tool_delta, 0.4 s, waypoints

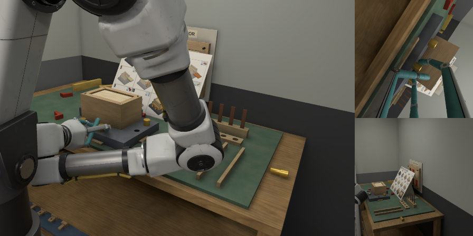R -225 410 816, 22 35 91, 11 -93 34, 43, tips 0 41 169, 18 11 201, -18 12 201. Base. Camera 456, 3 39 92, 100 -8 0

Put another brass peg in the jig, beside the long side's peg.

R500500500500500500510t500499500i507504498m493503499 B500500500
